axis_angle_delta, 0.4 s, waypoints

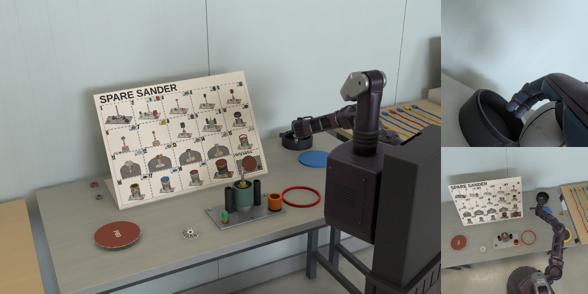R 654 -498 81, 32 -37 -87, 59 -64 49, 39, tips 12 13 104, 20 65 106, 6 66 105, -9 34 55, -18 33 50. Base. Camera -564 1095 952, 66 -63 -42, -70 -71 -4

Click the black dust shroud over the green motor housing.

position: 1.3 -2.7 -0.2; rotation: -0.36 -0.65 -0.67 3.2; gripper: 3.9; thumb: 0.0 -0.1 0.0; index: -0.1 0.0 0.0; ring: 0.0 0.0 -0.1; little: 0.0 0.0 0.0
base: 0.0 0.0 0.0
